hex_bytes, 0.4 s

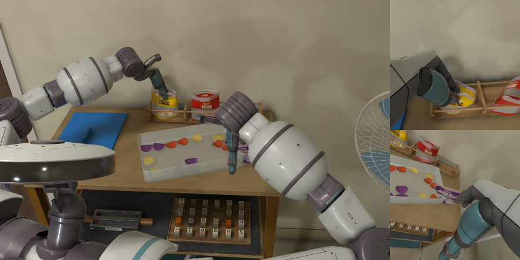R 104 758 942, 0 100 0, 38 0 93, 119, tips 21 -14 152, 30 130 154, 6 130 155. L -155 817 1423, 44 90 -1, 10 -6 -99, 0, tips 15 -46 154, 25 -63 155, 9 -55 81. Camera 947, -2 58 82, 100 4 0

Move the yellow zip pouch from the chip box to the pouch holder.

8008008008008008000008008008008008008008008008007FF81C7EE800800800E507F79238177CE6AE825800808887
